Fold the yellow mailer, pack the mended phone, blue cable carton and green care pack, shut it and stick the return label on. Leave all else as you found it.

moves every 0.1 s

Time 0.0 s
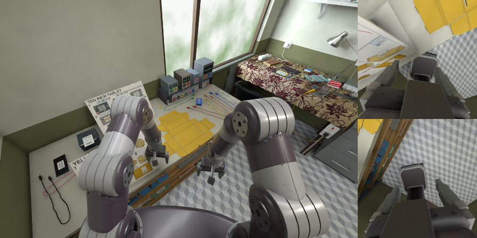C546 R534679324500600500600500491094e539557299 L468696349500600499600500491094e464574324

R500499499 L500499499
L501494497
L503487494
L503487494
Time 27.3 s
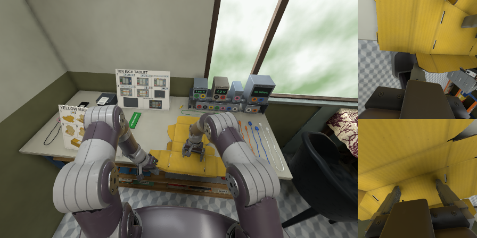C546 R518700359497599490596500473094e530589322 L469696333540591495591460488000e448577317

L509489524
L516490521
L521492517
L525495511
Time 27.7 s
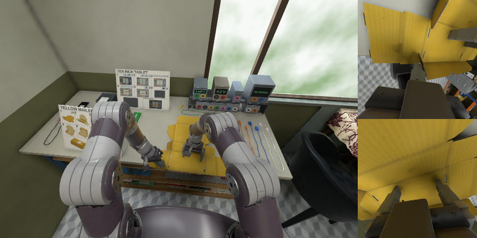C546 R518700359497599490596500473094e530589322 L474693341540592495591460488000e452575319

L527497507500499499500
L528502501
L526505498
L517504497
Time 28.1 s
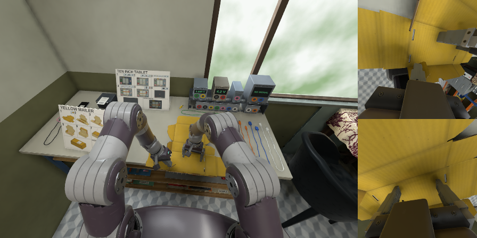C546 R518700359497599490596500473094e530589322 L486694342540591495591460489000e460576320

L504501498
L488496501
L475493502
L469496498
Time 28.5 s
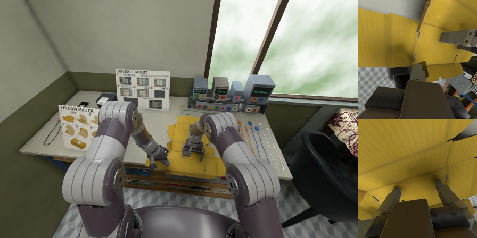C546 R518700359497599490596500473094e530589322 L480692343541591495590459489000e457575320

L467500494
L464500495499501497500
L460497498498501494500
L458497501496502493500
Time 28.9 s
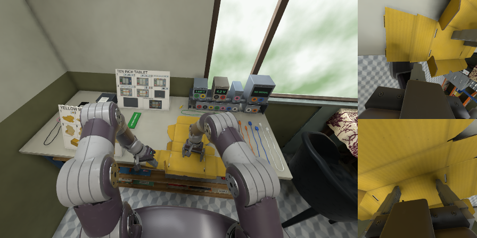C546 R518700359497599490596500473094e530589322 L464692341547588493587453489000e444576319

L458500502494503493500
L458502503493504493500
L461502502492504494500
L475501501494503497500
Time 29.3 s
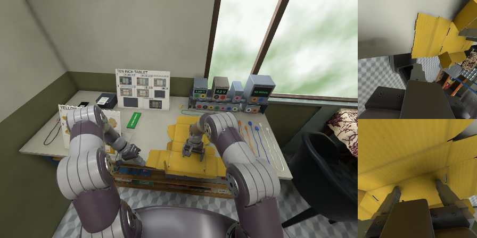C546 R518700359497599490596500473094e531589322 L448692343555581482581443490000e430583323

hold
L500500499
L501500499500500500500
hold
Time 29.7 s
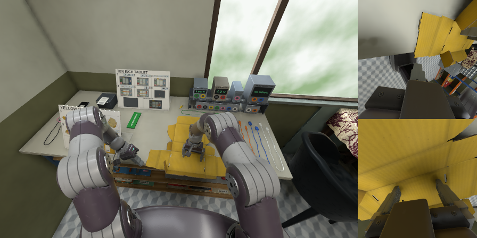C546 R518700359497599490596500473094e530589322 L447693343555581481581442490000e428584323

hold
L501499500500500500540
L501499500500500500540
L501499499500500500540
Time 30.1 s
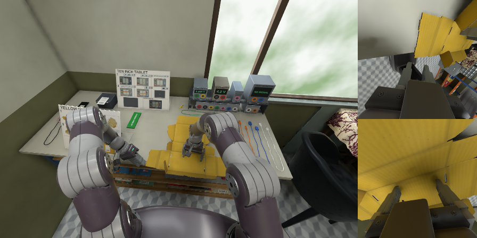C546 R518700359497599490596500473094e530589322 L447693343555581481581442490040e428585323

L501499499500500500531
hold
hold
L501502500
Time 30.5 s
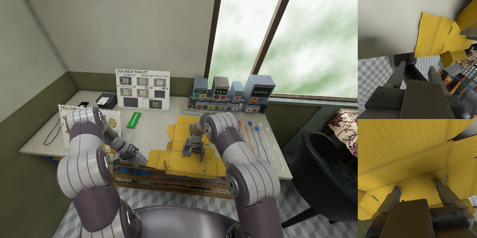C546 R518700359497599490596500473094e530589322 L447693343555581480581442490061e428585323

L504514499500500499500
L508526498500501498500
L514529497500501496500
L520524497500500495500
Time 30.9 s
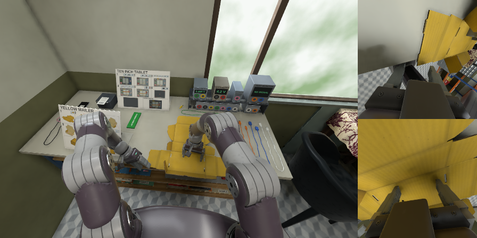C546 R518700359497599490596500473094e530589322 L451703342559578479578438490061e428593327

L522514497
L521505497
L519501497
L517500497501500501500
